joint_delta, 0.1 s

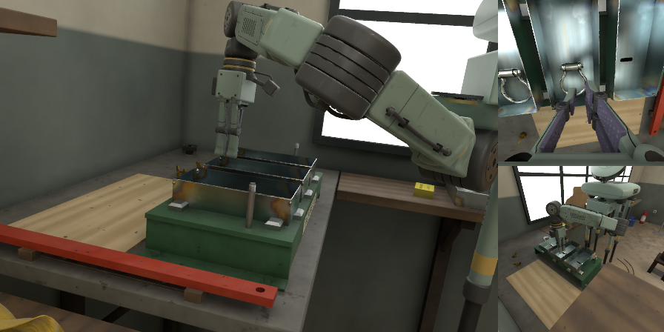R joints -59 108 71 111 -110 -106 -52, 648 22 143, 1 10 -99, 8 99 10, 16. Torso joints 617. Base. Camera 405 762 289, 25 -94 -23, -96 -28 9

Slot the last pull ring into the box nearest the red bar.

R555510472512470492561539 T499 B500500500
